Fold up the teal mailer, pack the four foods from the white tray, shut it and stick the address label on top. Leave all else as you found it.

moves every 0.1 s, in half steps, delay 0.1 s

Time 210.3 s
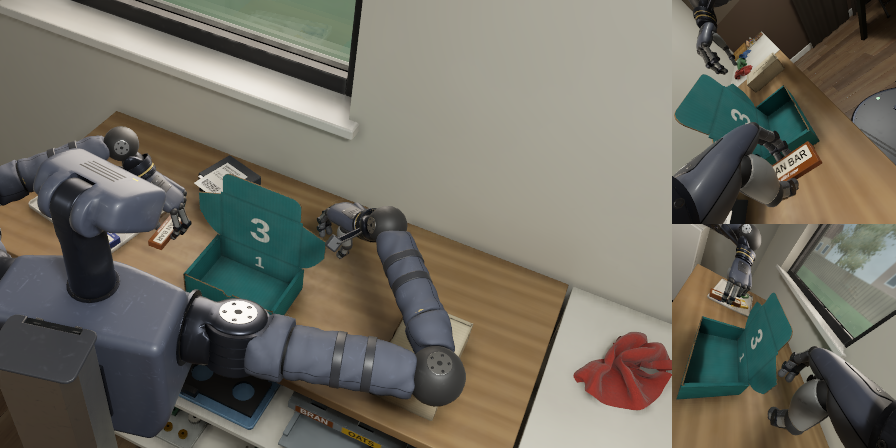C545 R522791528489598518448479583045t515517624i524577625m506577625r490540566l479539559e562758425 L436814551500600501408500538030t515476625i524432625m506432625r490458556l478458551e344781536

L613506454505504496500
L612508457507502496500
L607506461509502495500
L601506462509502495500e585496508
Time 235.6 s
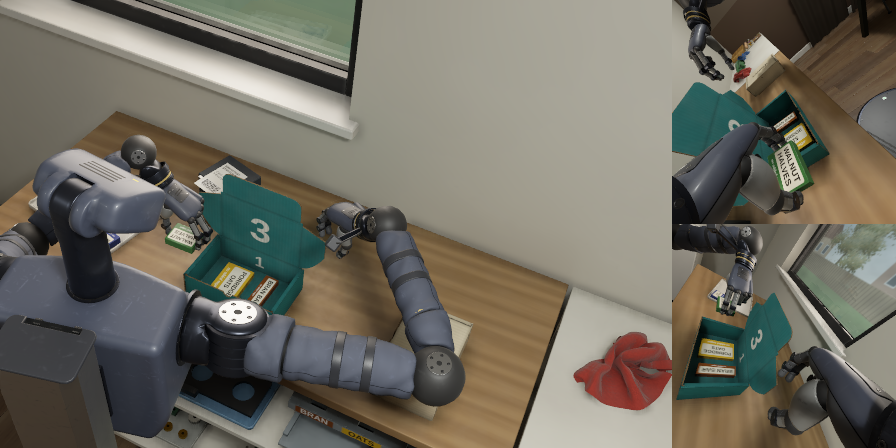C545 R522791528489598518448479583045t515517624i524577625m506577625r490540566l479539559e562758425 L446816547501600505408499539065t515493624i524413625m506413625r489457556l478458551e367807528

L594510471510504492500e545484510
L575508479508502493500
L556508486507502496500
L532504494
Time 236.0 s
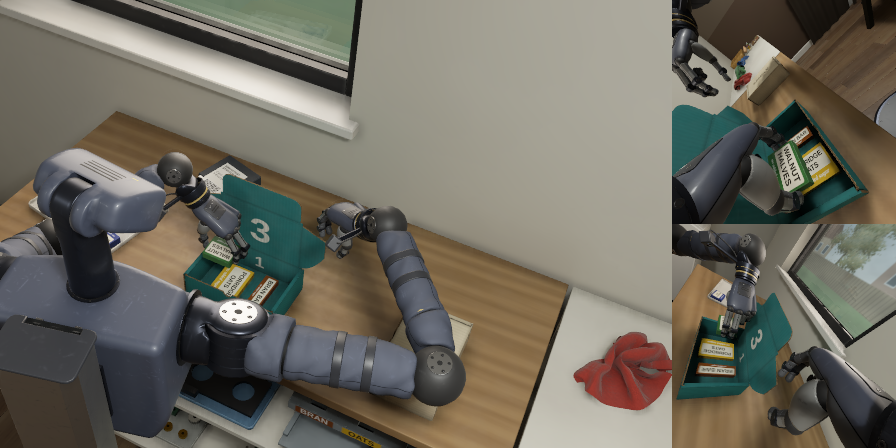C545 R522791528489598518448479583045t515517624i524577625m506577625r490540566l479539559e562758425 L465818542505599511409500542065t515493624i524413625m506413625r489457556l478458551e376805529

hold
hold
hold
hold
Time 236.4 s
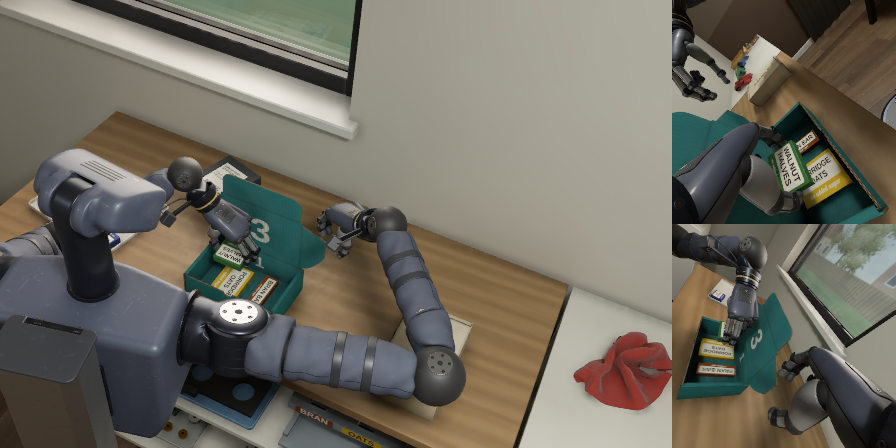C545 R522791528489598518448479583045t515517624i524577625m506577625r490540566l479539559e562758425 L468818541506599512409500542065t515493624i524413625m506413625r489457556l478458551e377805529

L501540502498500501500
L501578502494500502500
L499586503489500506500
L501570504485500507500
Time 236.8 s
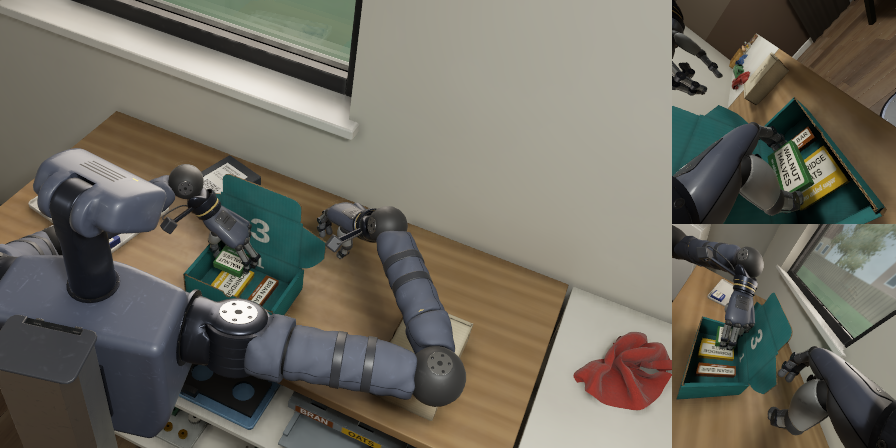C545 R522791528489598518448479583045t515517624i524577625m506577625r490540566l479539559e562758425 L468829541504599509409500542065t515493624i524413625m506413625r489457556l478458551e376810526

L503552501487500504500
L500536500492500503500t501491500i499505500m500505500
L498518501t500497500i500502500m500502500
Lt500501500i500499500m500499500
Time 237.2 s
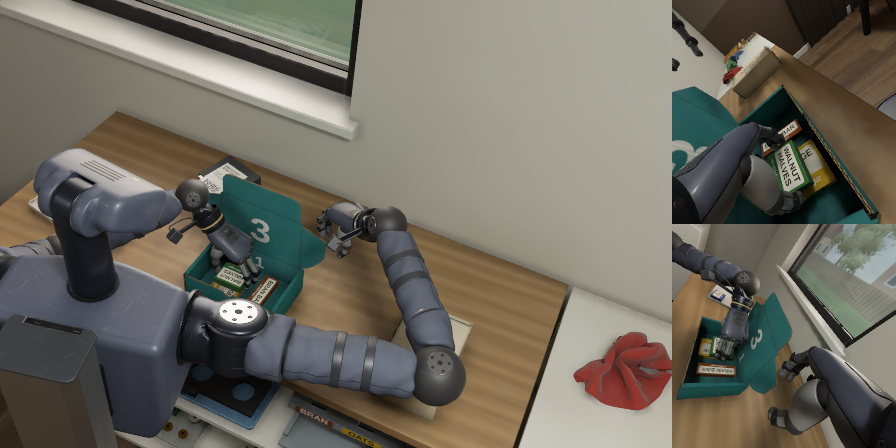C545 R522791528489598518448479583045t515517624i524577625m506577625r490540566l479539559e562758425 L468839541501600501409500542065t515493624i524413625m506413625r489457556l478458551e377812524

Lt500502500i500498500m500498500
Lt500503500i500496500m500496500
Lt500504500i500496500m500496500
Lt500506500i500495500m500495500r500502503l501502502
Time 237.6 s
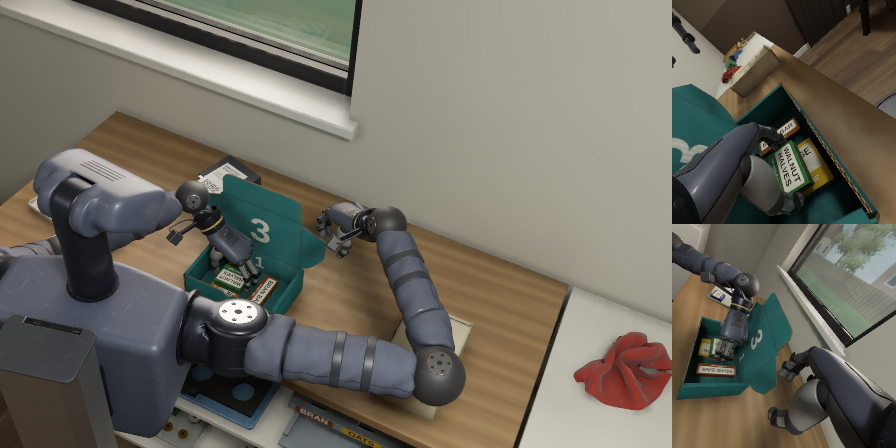C545 R522791528489598518448479583045t515517624i524577625m506577625r490540566l479539559e562758425 L468839542501600502409500542072t515496624i524410625m506410625r489457556l478458551e377812524

L500500500t500504500r500501503l501503503
Lr500502506l501502505
hold
Lr500500504l500500503
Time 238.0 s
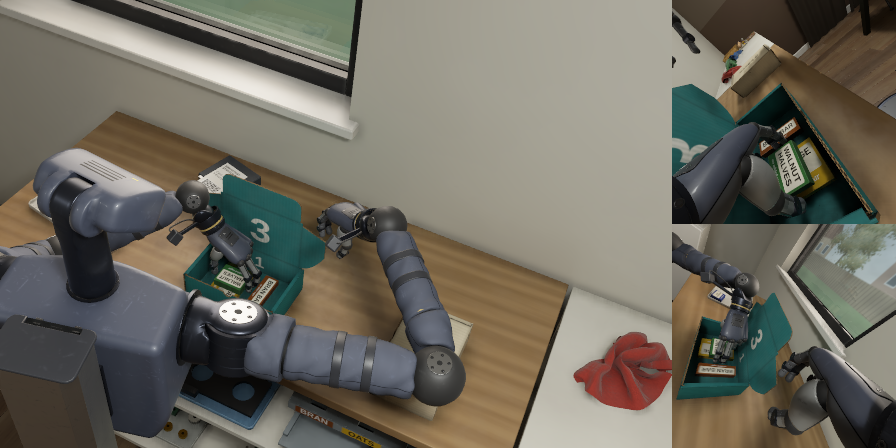C545 R522791528489598518448479583045t515517624i524577625m506577625r490540566l479539559e562758425 L468839542501600502409500542080t515501624i524406625m506406625r490459561l479461556e377812524

Lr500500502
Lr500500502l500500502
Lr500500502
Ll501500502
L500494500
L497470499506500498500
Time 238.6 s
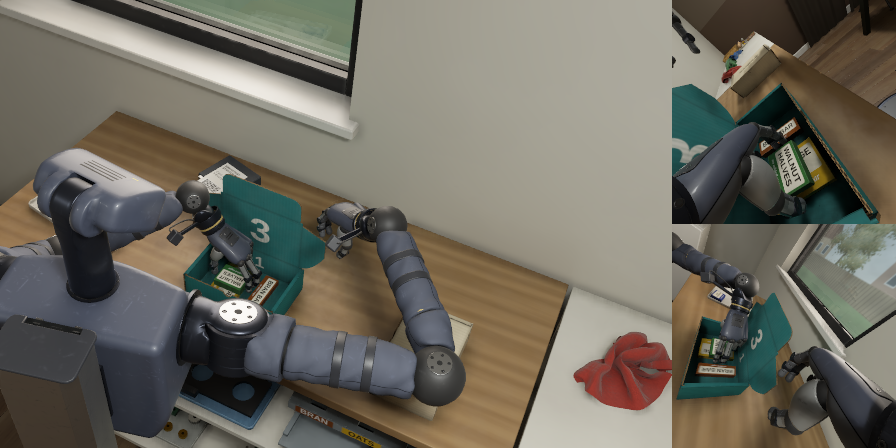C545 R522791528489598518448479583045t515517624i524577625m506577625r490540566l479539559e562758425 L468839542501600502409500542081t515501624i524406625m506406625r490459565l479461559e377812524

L497442499511500496500
L491420499515500493500
L484410503515500493500
L470432510507498496500
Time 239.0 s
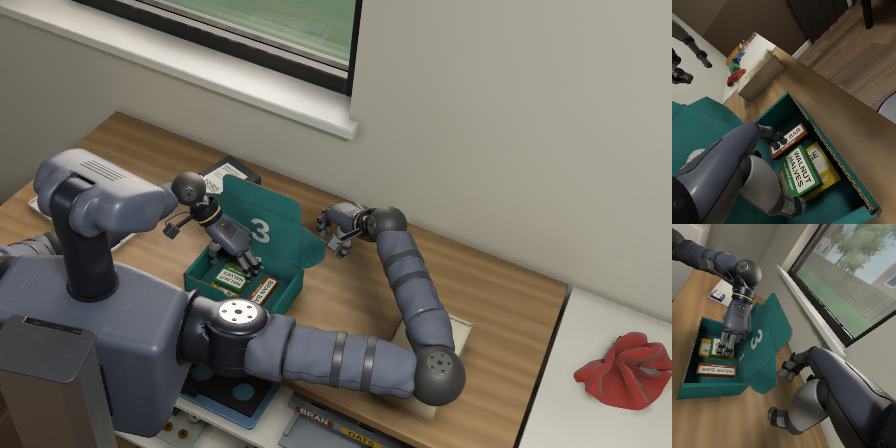C545 R522791528489598518448479583045t515517624i524577625m506577625r490540566l479539559e562758425 L467826542505599510409500542081t515501624i524406625m506406625r490459566l479461560e375807528

L454462515498496501500
L434480522492496503500
L416484528489496506500
L401486531487494506500
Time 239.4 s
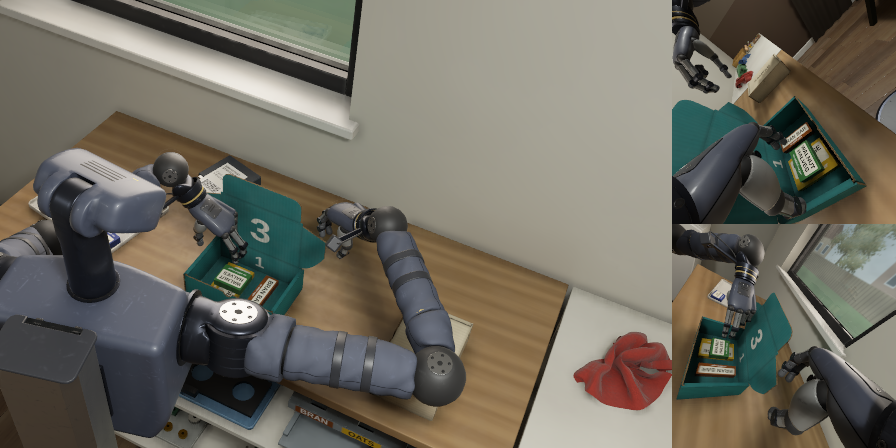C545 R522791528489598518448479583045t515517624i524577625m506577625r490540566l479539559e562758425 L455817546504599509408500540081t515501624i524406625m506406625r490459566l479461560e366805529

L391488534489494506500
L388492537491494503500
L387492539491498503500
L385492542495506504500
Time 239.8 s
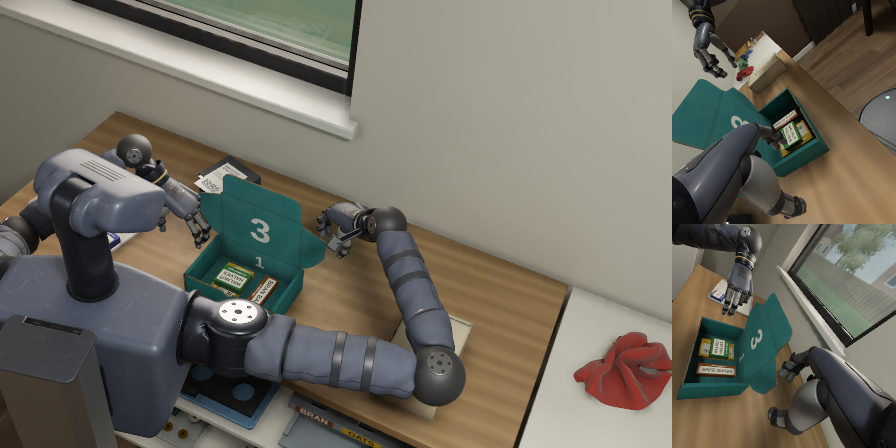C545 R522791528489598518448479583045t515517624i524577625m506577625r490540566l479539559e562758425 L432815553501600502407501536081t515501624i524406625m506406625r490459566l479461560e350803528

L385490546499516503500
L382490550500530500500e441458500
L382494550500538500500e437436508
L390502544499534503500e445434505
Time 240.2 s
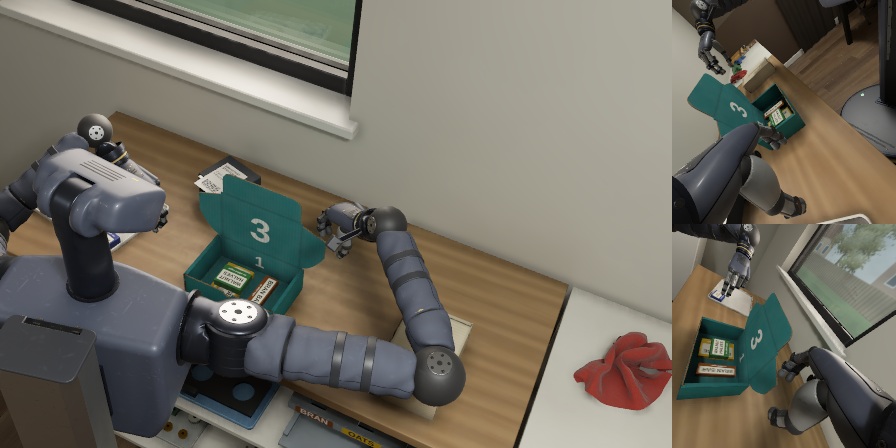C545 R522791528489598518448479583045t515517624i524577625m506577625r490540566l479539559e562758425 L407813563501600500413501550081t515501624i524406625m506406625r490459566l479461560e336794527

L406514539499524503500e460452500
L426538531500516500500e475482494
L444556523500510500500
L468540513
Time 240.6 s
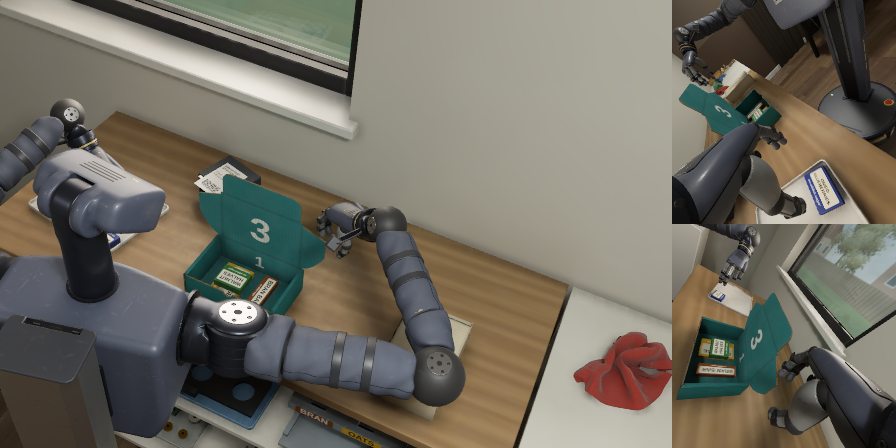C545 R522791528489598518448479583045t515517624i524577625m506577625r490540566l479539559e562758425 L389818570501600500423501564081t515501624i524406625m506406625r490459566l479461560e330789526

L491516505501502502500
hold
hold
hold
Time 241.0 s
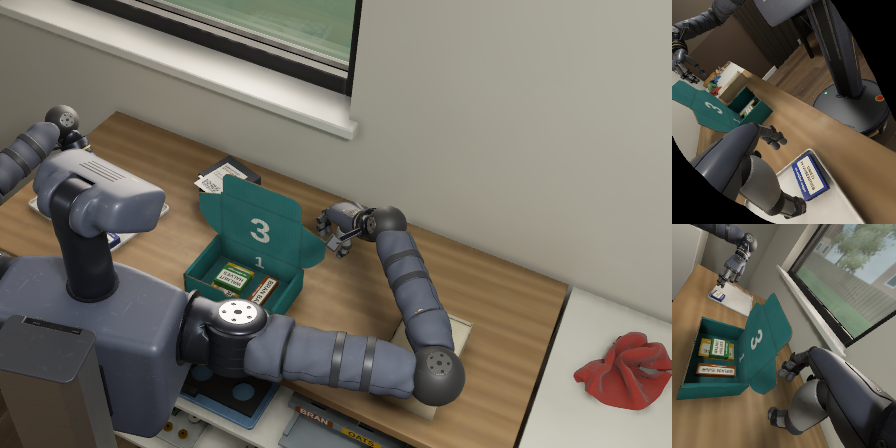C545 R522791528489598518448479583045t515517624i524577625m506577625r490540566l479539559e562758425 L386822572500600500424500565081t515501624i524406625m506406625r490459566l479461560e330790526

hold
L500500500500484500500t500499500i500501500m500501500
L500498500500466500500t500498500m500501500
L499500498500450500500t500493501i500503500m500503500l500500499
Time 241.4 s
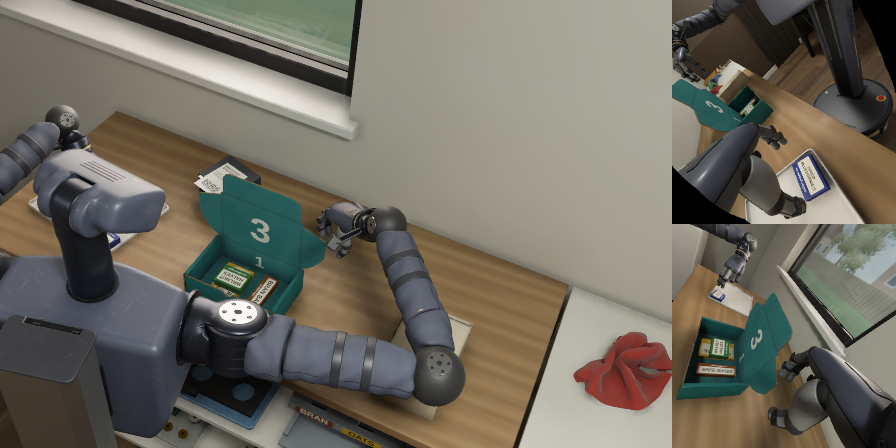C545 R522791528489598518448479583045t515517624i524577625m506577625r490540566l479539559e562758425 L386822572500600500419500559080t515501624i524406625m506406625r490459566l479461560e328790524

L499500498500440500500t500497500i500503500m500503500l500499500
L500500500500432500500t500495500m500502500
L500500500502426499500t500499500i500503500m500503500
L502500499502422499500t500497500
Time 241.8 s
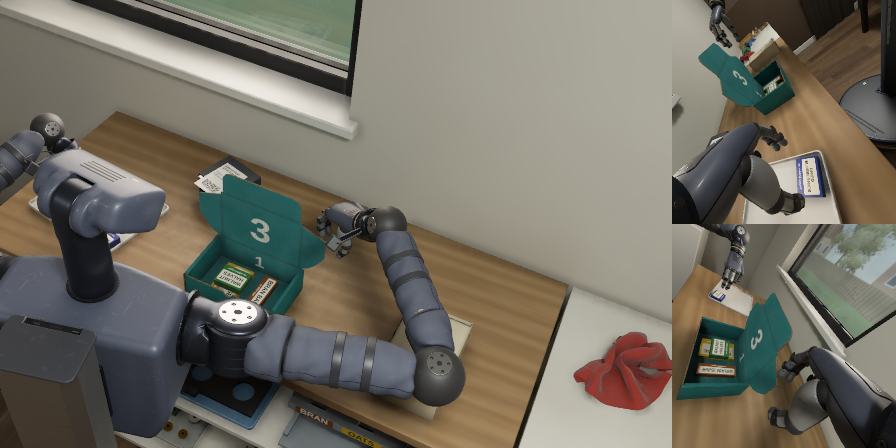C545 R522791528489598518448479583045t515517624i524577625m506577625r490540566l479539559e562758425 L386822572499600500401500517071t515495624i524409625m506409625r490459566l479461560e318792516

L501498497500422500500t500499500i500503500m500503500l500501500e451488455
L502498499499422498500t500496500
L502500499499424498500t500499500i500502500m500503500
L502502499499430498500t500496500i500502500
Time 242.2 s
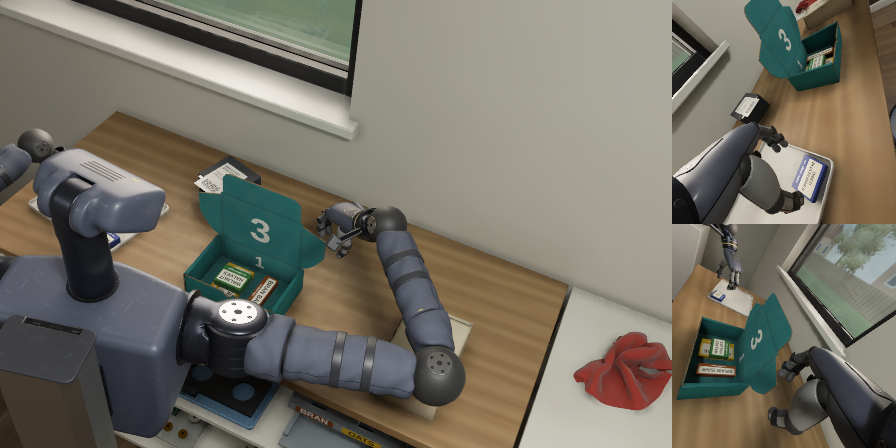C545 R522791528489598518448479583045t515517624i524577625m506577625r490540566l479539559e562758425 L387822572500600500408500460065t515493624i524412625m506412625r490459566l478461560e310790508

L502500499500438500500t500499500i500503500m500503500
L500500500500450500500t500496500
L500500500500462500500t500501500i500501500m500501500
L500500500500480500500t500501500
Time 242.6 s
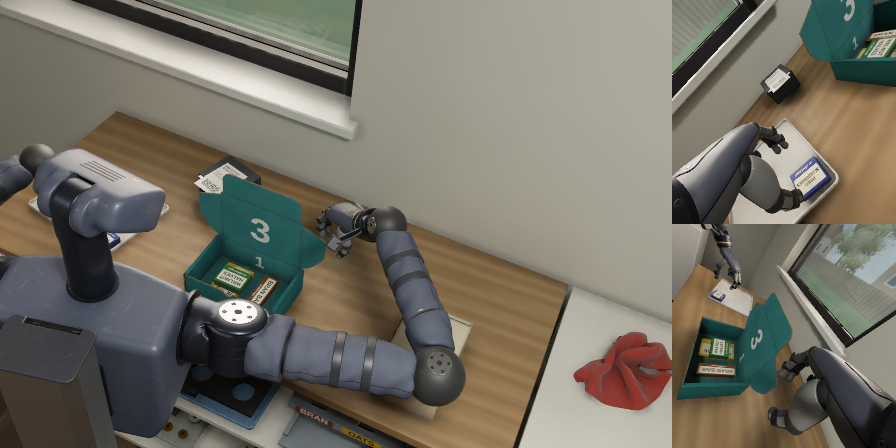C545 R522791528489598518448479583045t515517624i524577625m506577625r490540566l479539559e562758425 L387822572500600500432500427060t515490624i524415625m506415625r490459566l478461560e308790506

L502500499500494500500
hold
L500500500500500500500
L500504500t500502500i500498500m500498500
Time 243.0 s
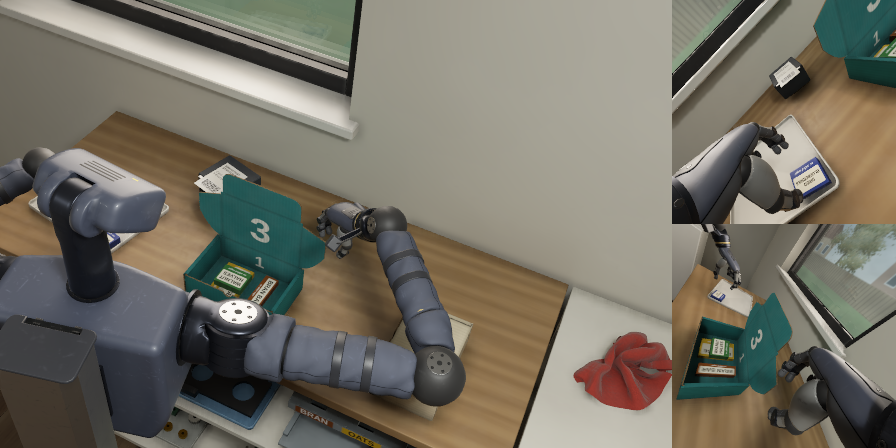C545 R522791528489598518448479583045t515517624i524577625m506577625r490540566l479539559e562758425 L387822572500600500436500423061t515491624i524415625m506415625r490459566l478461560e308790506

L501528502
L503554503t500503500i500497500m500497500
L504566505t500502500
L501566504i500499500m500499500
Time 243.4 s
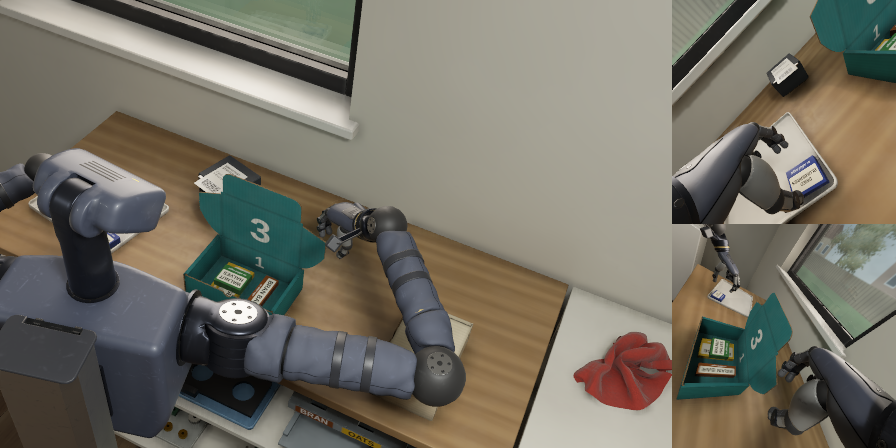C545 R522791528489598518448479583045t515517624i524577625m506577625r490540566l479539559e562758425 L387829572500600500436500423066t515494624i524413625m506413625r490459566l478461560e309793505

L501556502
L500540500
L501522502500498500500t500495500i500503500m500502500l501499499
L503508503t500497500m500503500l501500500
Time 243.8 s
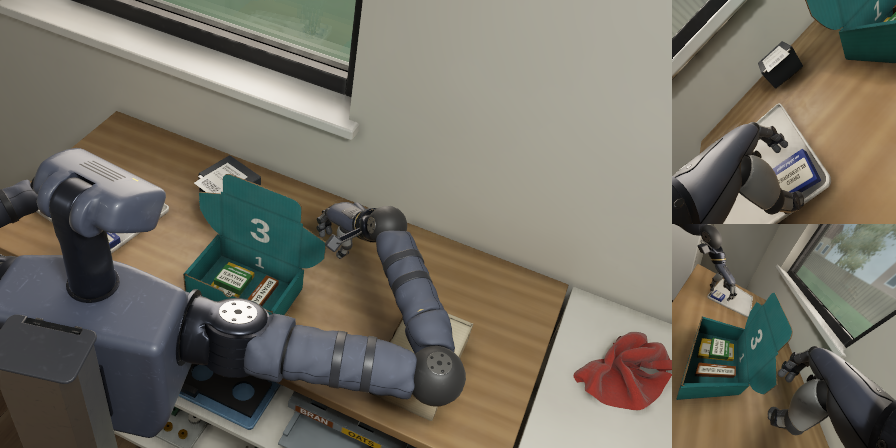C545 R522791528489598518448479583045t515517624i524577625m506577625r490540566l479539559e562758425 L388840573500600500437500423067t515494624i524412625m506412625r490459566l478461560e310797503

L506500506i500501500m500501500
L506502506t500493500i500503500m500503500r500500499l500500499
L504504505t501489499i500505500m500505499r500500497l501500497
L501504502t501488499i500506500m500506499
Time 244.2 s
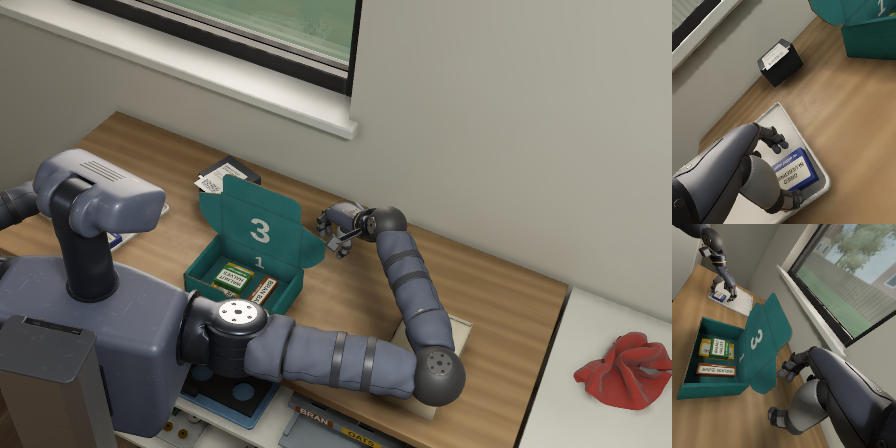C545 R522791528489598518448479583045t515517624i524577625m506577625r490540566l479539559e562758425 L389841574500600500437500422058t515489624i524416625m506416625r490459565l479461559e311797504

L500506500t500490499i500507500m500507499r500500497l501500497
L500508500t499506501i500499500m500499501r500500502l500500502
L500508500t499508501r500500502l500500502
Lt499508500
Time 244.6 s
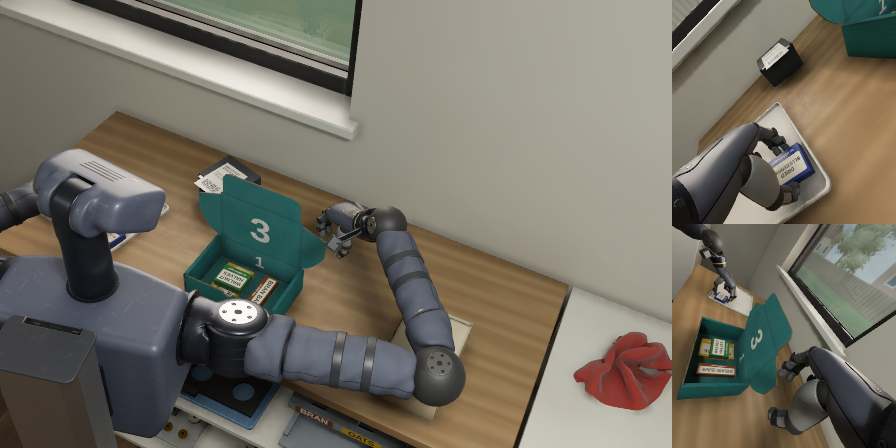C545 R522791528489598518448479583045t515517624i524577625m506577625r490540566l479539559e562758425 L389842574500600500437500422050t515485624i524419625m506419625r490460564l479461558e312798504

Lt500503500r500500502l500500501
Lt500495500i500504500m500504500l500500501
Li500505500m500505500
Lt500495500i500505500m500505500
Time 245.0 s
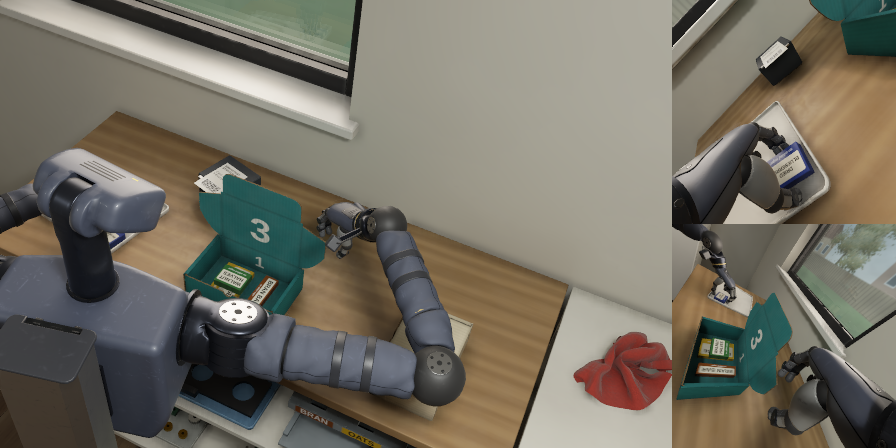C545 R522791528489598518448479583045t515517624i524577625m506577625r490540566l479539559e562758425 L389842574500600500437500422052t515487625i524420625m506420626r490460566l479461559e312798504

Lt500495500i500505500m500505500
Lt500499500i500501500m500501500
Lt501494499i500502500m500502499r500500499l500500499
Lt501489498i499503499m500504498r500500497l501500497
Lt501488498i499505499m500505498
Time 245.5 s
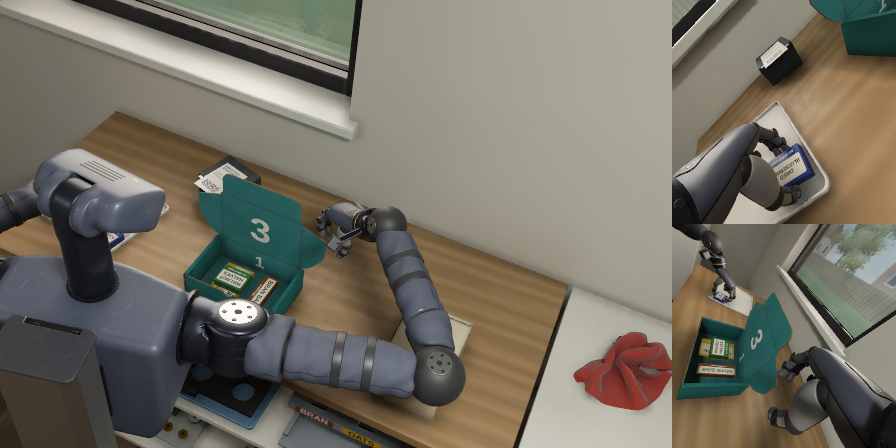C545 R522791528489598518448479583045t515517624i524577625m506577625r490540566l479539559e562758425 L389842574500600500437500422046t515485624i524423626m506423625r490460565l478461559e312798504

Lt501488498i499507499m500507498r500500497l501499497
Lm500507499r500500497
Ll500500498
Lm500506499r500500497l500500498
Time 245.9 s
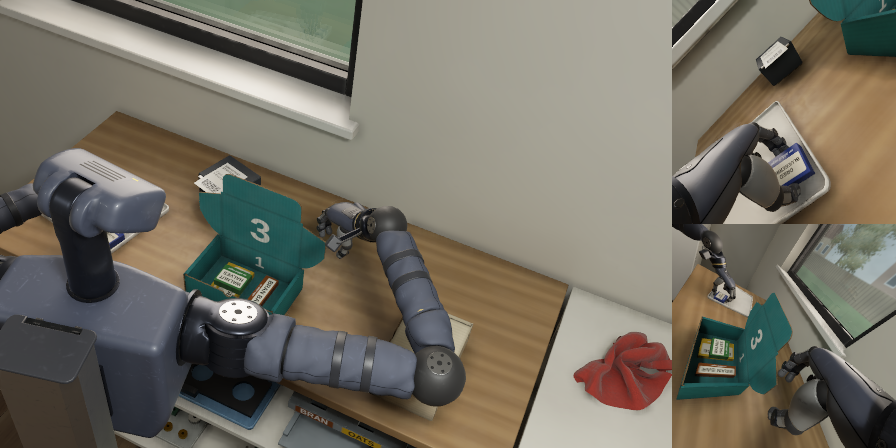C545 R522791528489598518448479583045t515517624i524577625m506577625r490540566l479539559e562758425 L389842574500600500437500422044t515483624i523424625m506424625r490460561l479460555e312798504

hold
L499496498t500489499r500499497l500499498
L493478492
L489456487
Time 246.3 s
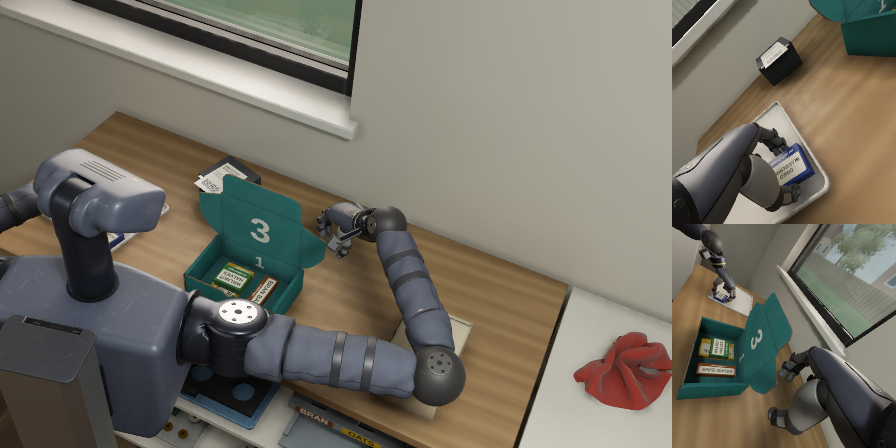C545 R522791528489598518448479583045t515517624i524577625m506577625r490540566l479539559e562758425 L388841573500600500437500422045t515484624i523424625m507424625r490459558l478460553e311797504

L498430486500504500500r500499498l500499499
L512414485500508500500
L534412482500518500500
L551422477500528500500t500488498r499499499l500499499
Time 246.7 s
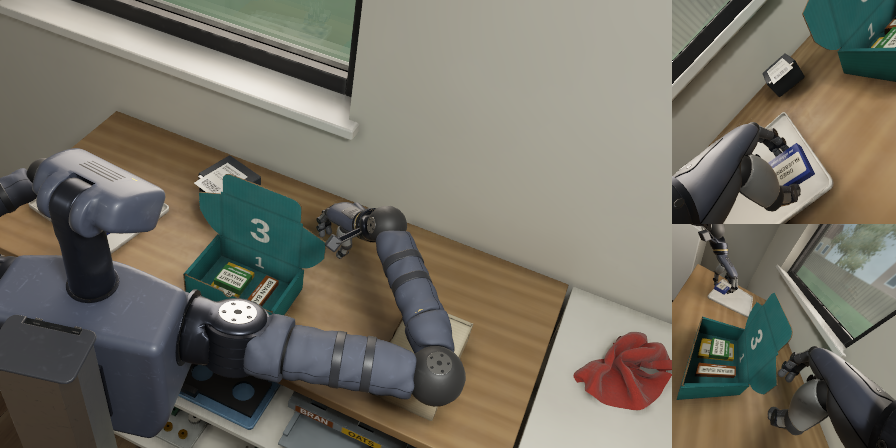C545 R522791528489598518448479583045t515517624i524577625m506577625r490540566l479539559e562758425 L391824570500600500432500427045t515484624i523424625m507424625r490458556l478459552e310792507

L558446477500542500500
L556472477498554501500
L554486478498566501500
L554490478500576500500
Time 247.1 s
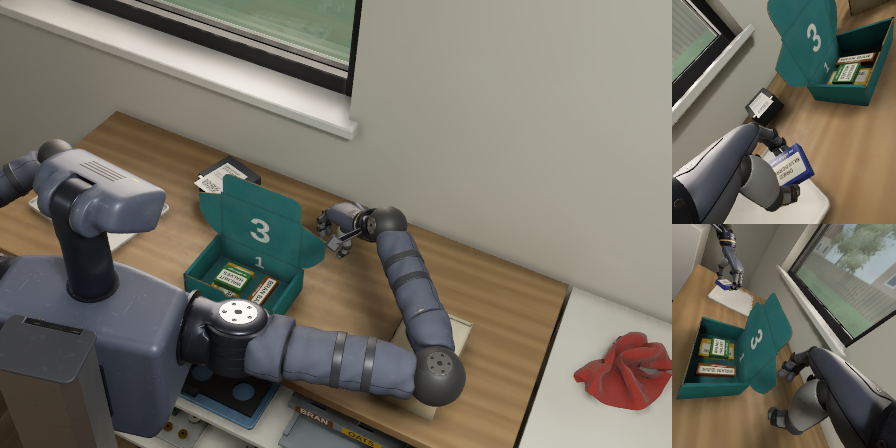C545 R522791528489598518448479583045t515517624i524577625m506577625r490540566l479539559e562758425 L403816565500600500410500457044t514484624i523424625m507424625r489457556l478458551e317792515

L556492477500580500500
L559494474499580498500
L561494474499574498500
L563496475500562500500
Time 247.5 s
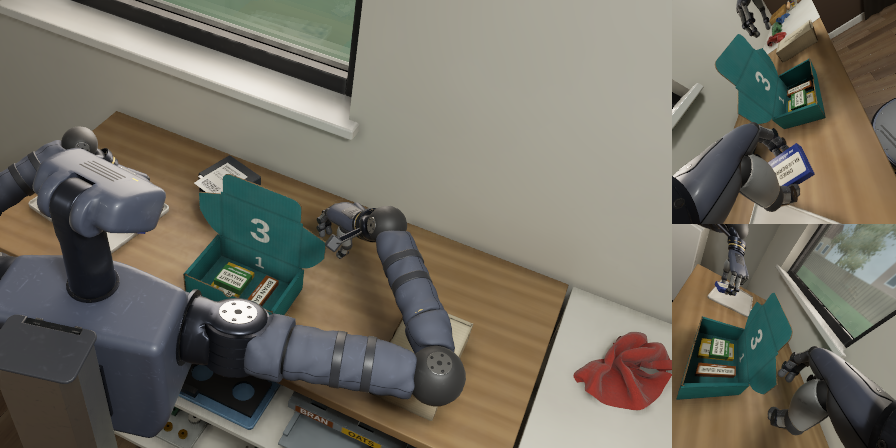C545 R522791528489598518448479583045t515517624i524577625m506577625r490540566l479539559e562758425 L415815559500600500401500513044t514484624i523424625m507424625r489457556l478458551e330793524

L567498474500544500500
L572498470502528499500
L582502469504516499500
L594504467506508498500
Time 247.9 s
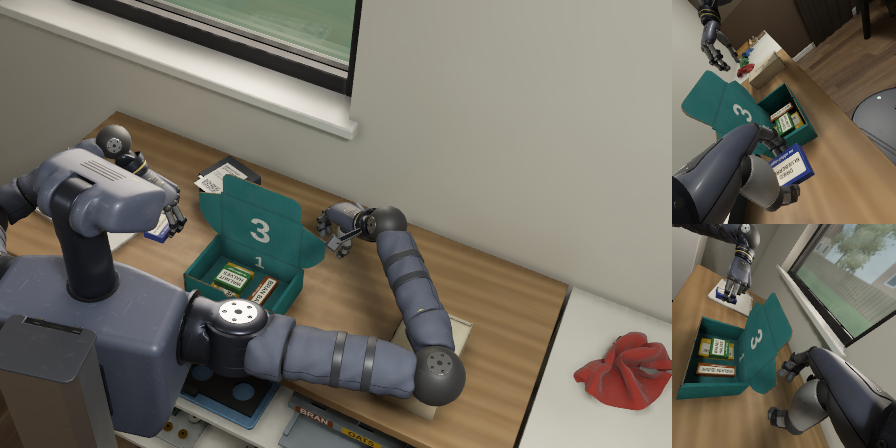C545 R522791528489598518448479583045t515517624i524577625m506577625r490540566l479539559e562758425 L431815553500600501407500537044t514484624i523424625m507424625r489457556l478458551e345794531

L604506464507506496500
L610510462509504495500
L608512464511504494500e576504513
L601510467511502494500
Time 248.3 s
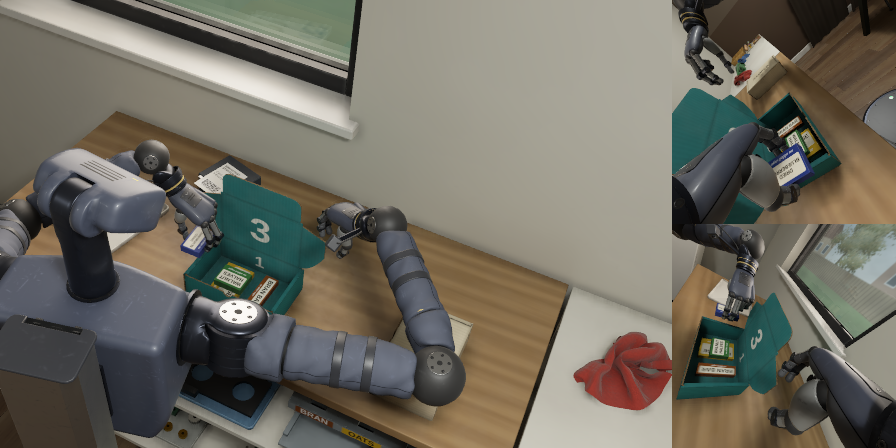C545 R522791528489598518448479583045t515517624i524577625m506577625r490540566l479539559e562758425 L454817546503600507409500541044t514484624i523424625m507424625r489457556l478458551e361796534

L584508472511502494500
L563506479509502495500
L534502489
hold
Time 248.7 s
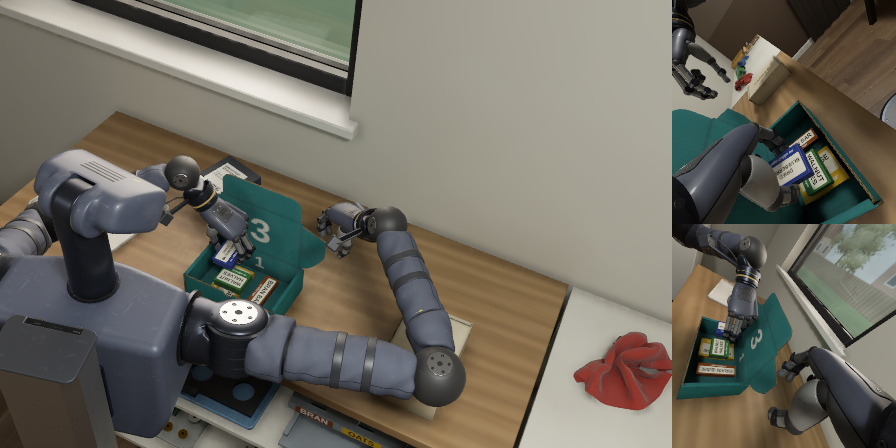C545 R522791528489598518448479583045t515517624i524577625m506577625r490540566l479539559e562758425 L468818541506599513409500542044t514484624i523424625m507424625r489457556l478458551e371796535

hold
hold
Lt502488499i500505500m499505499
hold
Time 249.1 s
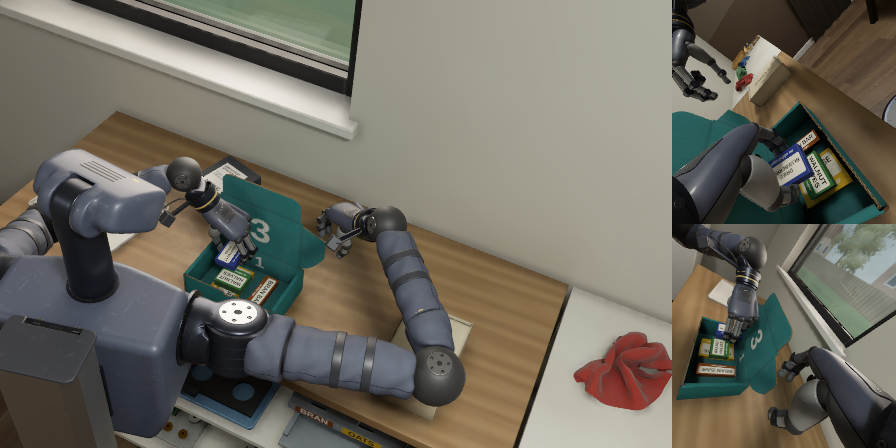C545 R522791528489598518448479583045t515517624i524577625m506577625r490540566l479539559e562758425 L468818541506599513409500542044t514484624i523424625m506424625r489457556l478458551e371796535

L500518500
L500550500496500501500
L500568500493500504500
L501560502491500505500
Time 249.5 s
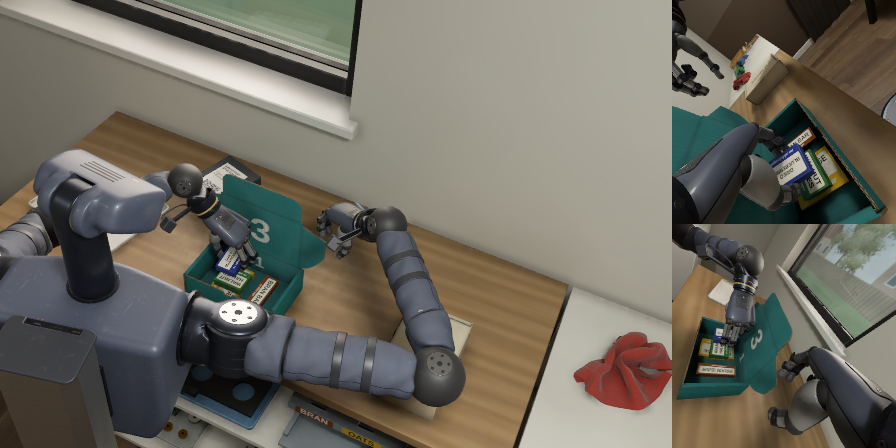C545 R522791528489598518448479583045t515517624i524577625m506577625r490540566l479539559e562758425 L468827541505599510409500542044t515483625i524424626m506424625r489457556l478458551e371800533

L501546502491500503500
L500532500492500503500t500489498i500506499
L500518500496500501500t500494499i500503499m500503499
Lt501500500i499500500m500501500
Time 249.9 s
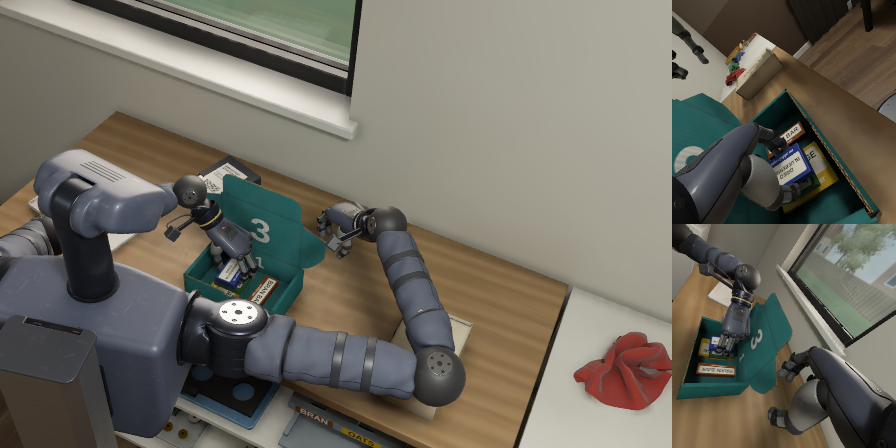C545 R522791528489598518448479583045t515517624i524577625m506577625r490540566l479539559e562758425 L468834542502600505409500542045t515484624i524424625m506424625r489457556l478458551e372803531

Lt500501500i500498500m500498500
Lt500502500i500497500m500497500
L500500500t500503500i500496500m500496500
Lt500506500i500493500m500494500r500501502l500501501
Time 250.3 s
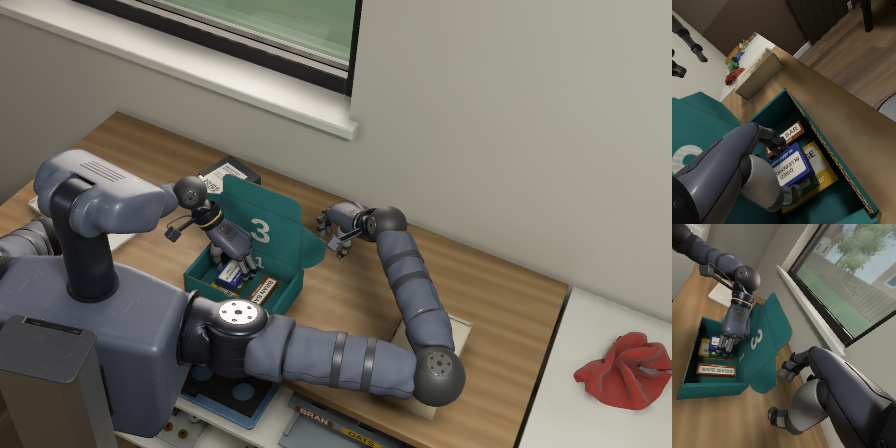C545 R522791528489598518448479583045t515517624i524577625m506577625r490540566l479539559e562758425 L468834542503600505409500542051t515486625i524420625m506421625r489457556l478458551e372803531

Lt500505500i500495500r501503503l501502505
Lr500502506l500501503
Lt500501500r500501504l501501505
Ll500500503
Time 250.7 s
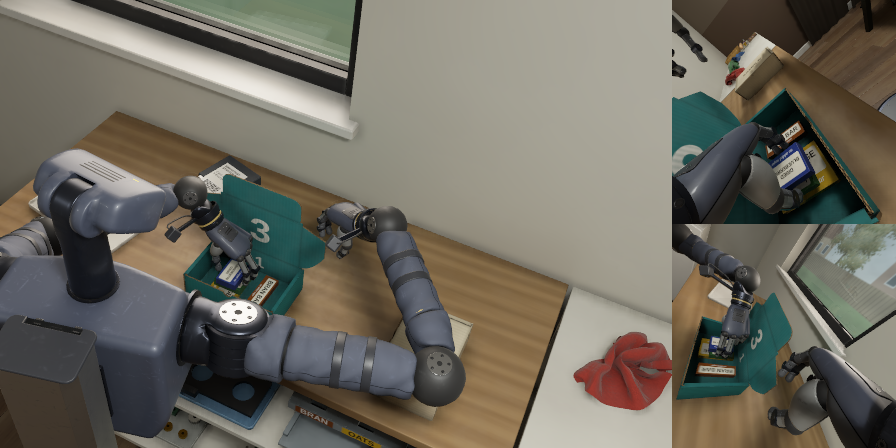C545 R522791528489598518448479583045t515517624i524577625m506577625r490540566l479539559e562758425 L468834542503600505409500542060t515491625i524415626m506416625r490460561l478460555e372803531

Lr500500502
Lr500500502l500500502
Lr500500502
Lr500500502
Lr500500502
L499484498502500499500r500500502l501501501
